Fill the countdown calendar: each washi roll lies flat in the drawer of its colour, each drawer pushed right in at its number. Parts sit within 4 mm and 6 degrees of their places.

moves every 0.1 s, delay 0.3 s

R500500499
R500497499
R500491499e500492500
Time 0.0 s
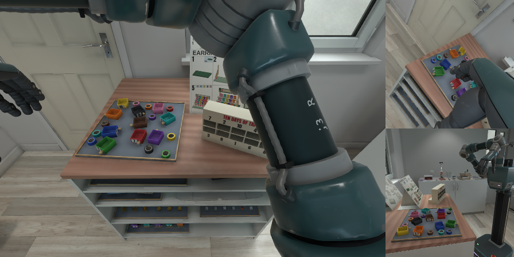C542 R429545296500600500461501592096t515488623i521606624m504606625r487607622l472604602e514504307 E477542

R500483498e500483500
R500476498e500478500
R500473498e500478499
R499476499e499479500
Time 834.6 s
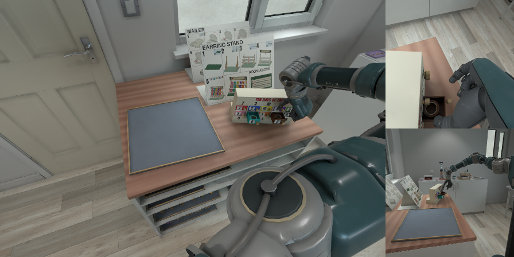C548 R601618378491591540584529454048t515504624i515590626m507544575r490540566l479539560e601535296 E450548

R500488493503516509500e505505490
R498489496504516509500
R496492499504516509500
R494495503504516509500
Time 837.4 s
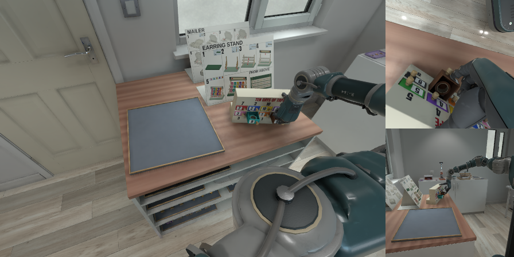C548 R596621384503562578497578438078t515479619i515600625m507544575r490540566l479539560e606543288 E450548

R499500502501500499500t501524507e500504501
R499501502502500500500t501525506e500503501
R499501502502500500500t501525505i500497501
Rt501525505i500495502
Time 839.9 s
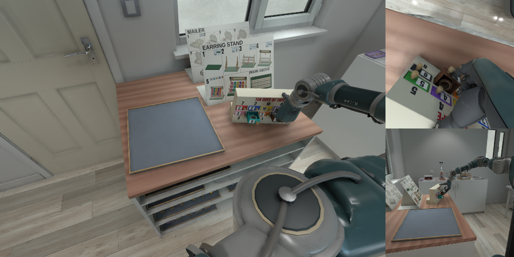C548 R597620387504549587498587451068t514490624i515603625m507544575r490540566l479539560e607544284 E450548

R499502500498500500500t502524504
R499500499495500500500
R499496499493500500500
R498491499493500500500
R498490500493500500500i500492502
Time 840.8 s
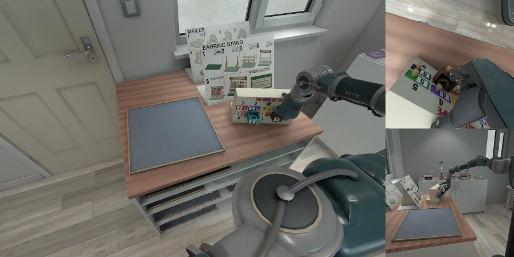C548 R596617386503557582498582443053t515499626i516591627m507544575r490540566l479539560e606543285 E450548

Rt500501500
R499500498499500500500t499495499i499503499
Rt499491498i500500499
R499499500499500500500t499491498i500500499
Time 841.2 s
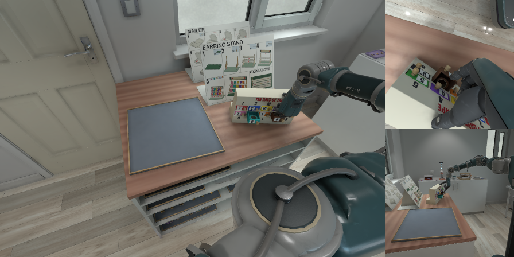C548 R596615386503559581498581441052t516504627i515597626m507544575r490540566l479539560e606542285 E450548

R499498500499500500500
R499498500499500500500
R499498500499500500500
R499499500499500500500t500503501i500506499
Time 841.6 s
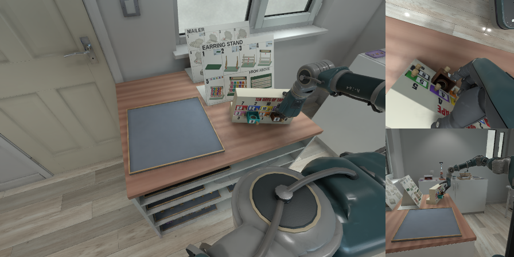C548 R596615385503560580498580440058t515496625i515594627m507544575r490540566l479539560e606542286 E450548

R498499500498500500500t500512502i500496501m500499498r500500498l500500498
Rt500502500i500504499m500499500r500500499l499500500
Rt500507501i500496501m500500499r500500499l500500499
Rt501517501i501485501m500500497r500500497l500501498
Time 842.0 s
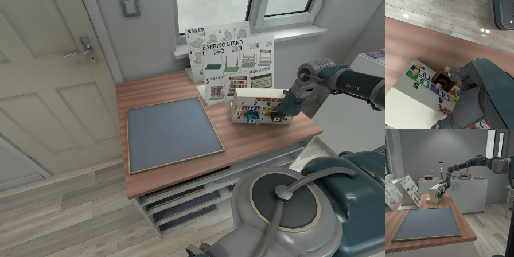C548 R596615386503561579498579439060t515494625i515594627m507544575r490540566l479539560e605542286 E450548

Rt500496499i500507498m500500501r500500501l501500501
Rt500495499i500510498m500500501l500500501
Rt500497499i500511498m500500501r500500501
Rt500499500i500505499
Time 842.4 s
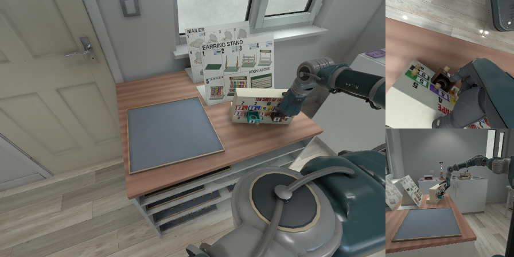C548 R596615386503562578498578438046t515505626i515587628m507544573r490540564l479539558e605542287 E450548

Rt500494499i500507498r500501500
R499499499t500490499i500510498m500500501r500500501
Ri500508498
hold
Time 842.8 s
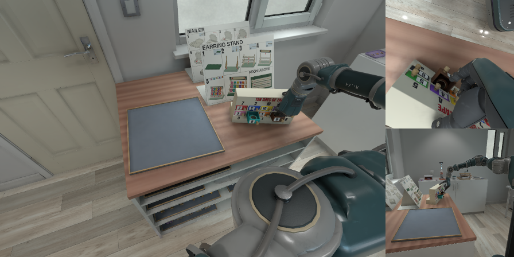C548 R596615386503562578498578438052t515501625i515592627m507543573r490540565l478539559e605542287 E450548

hold
hold
Rt500504500i500497500
Rt500506500i500495500
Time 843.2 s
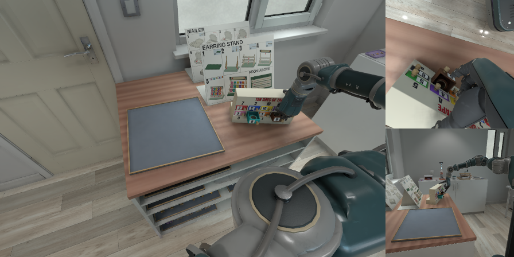C548 R596615386503562578498578438067t515491624i515602625m507543574r490540566l478539559e605542287 E450548

Rt500504500i500496500
Rt500508501i500492501m500500499r500500499
Rt500501500i500499500m499500500r499500500
hold
hold
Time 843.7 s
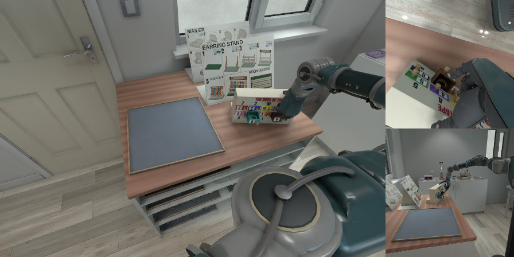C548 R596615386503562578498578438059t515497624i515597625m507543574r490540566l478539559e605542287 E450548

hold
Rt500498500i500502500r501500500
Rm501500500
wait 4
R499503500
R499507500502500499500
R499511499503500499500e501507500
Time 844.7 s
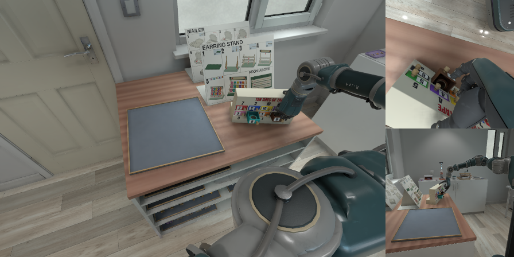C548 R596615386503562578498578438060t515496624i515598625m507543574r490540566l478539559e605542287 E450548

R499512498504500500500
R499513498504500500500
R499514499504500500500t500505501
R499513499503500500500t500509502
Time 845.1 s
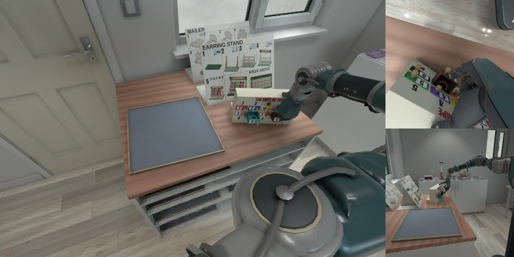C548 R596618386504560580498580440063t515493624i515598625m507543574r490540566l478539559e606543287 E450548

R499512499502500499500t500512503
R499508500502500499500t500516503
R499505501502500500500t500520504
R499503501502500500500t500523504
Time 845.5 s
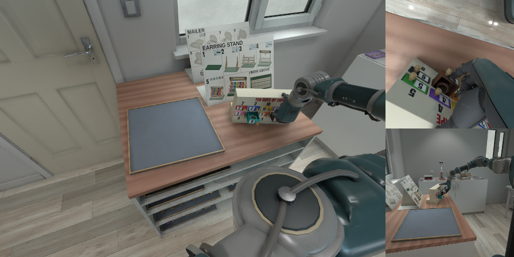C548 R597621386503553585498585447071t515484622i515598625m507543574r490540566l478539559e607544286 E450548

R499502501501500499500t500524504
R499503501501500499500t500524503i500496501
R499504501501500500500t500525503i500494502
Rt500525503i500492503
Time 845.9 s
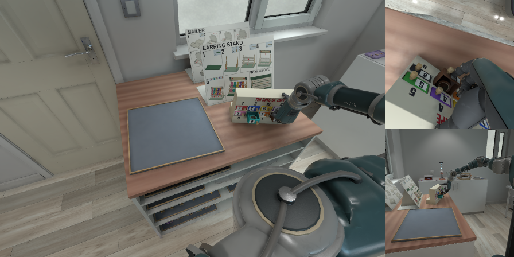C548 R597621387504548588498588452071t515487622i515602624m507543574r490540566l478539559e607545284 E450548

Rt500525502i500490503
Ri501488503
R499505500t500526502i501487502
Ri501488502
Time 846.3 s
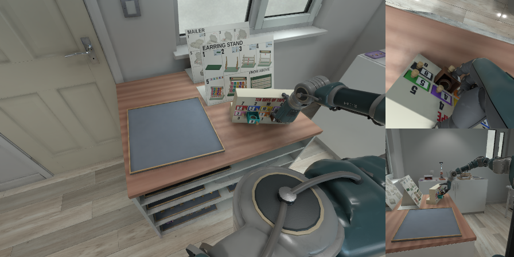C548 R597620388504546589498589454069t515490623i515604624m507543574r490540566l478539559e607545284 E450548

R500505500498500500500t499525503i500488502
R500503499494500500500i500487502
R499498499491500500500t499520504i500493502
R498490500490500500500t500520505i501497502
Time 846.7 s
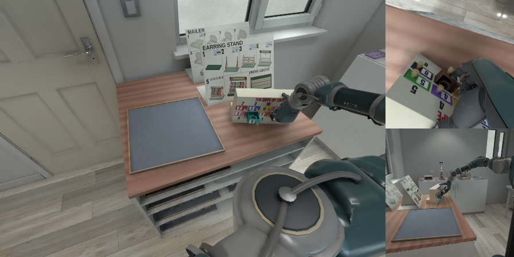C548 R597620388503546589498589454067t515491623i515601624m507543574r490540566l478539559e607545284 E450548

R498486501490500500500t500516504i501501501
R498486501491500500500t501511502i501505499
R498490500494500500500t501505500i500506498
Rt501499499i500506498e499503504
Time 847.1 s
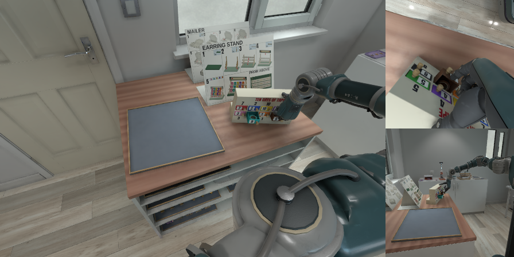C548 R597617387503555583498583445058t513497625i515596626m507543574r490540566l478539559e606543285 E450548

R498497499t501495499
R499498499499500500500t501488498
Rt501489498
Rt500492498
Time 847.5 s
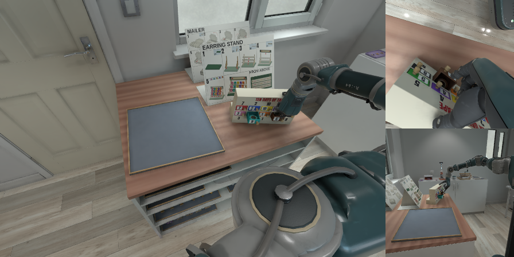C548 R596614386503561579498579439053t515503626i515599626m507543574r490540566l478539559e605542287 E450548

R498499498t500496499
R498497495
R499494491500500499500
R499491487500499499500
